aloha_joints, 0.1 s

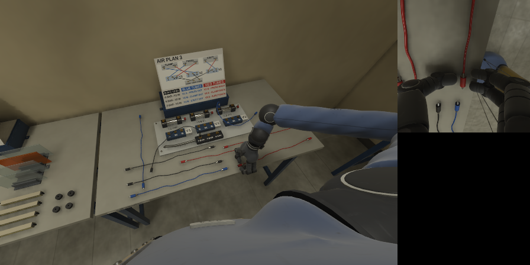R joints 34 69 -65 125 -72 -22 -49, 437 -363 -8, -5 14 -99, -100 -8 4, 24, tips 0 -24 159, 15 22 160, -15 23 160. Torso joints 884. Base. Head -16 53. Camera 125 -30 829, 57 -17 -80, -28 -96 0
[0.602, 1.212, -1.135, 2.177, -1.248, -0.391, -0.858, 0.16, 0.000, -0.024, 0.159, 0.015, 0.022, 0.160, -0.015, 0.023, 0.160, 0.884, 0.000, 0.000, 0.000, -0.287, 0.929]

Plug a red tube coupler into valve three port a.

[0.601, 1.212, -1.135, 2.176, -1.245, -0.391, -0.860, 0.11, 0.000, -0.019, 0.159, 0.015, 0.017, 0.161, -0.015, 0.018, 0.160, 0.884, 0.000, 0.000, 0.000, -0.286, 0.929]
